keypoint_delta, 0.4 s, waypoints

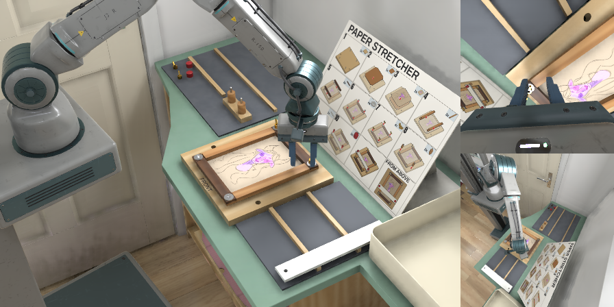R 105 999 1147, 0 100 0, -99 0 14, 34. Base. Camera 1065, -4 64 76, 100 7 0

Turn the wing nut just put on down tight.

R490500540496500501504500499 B500500500
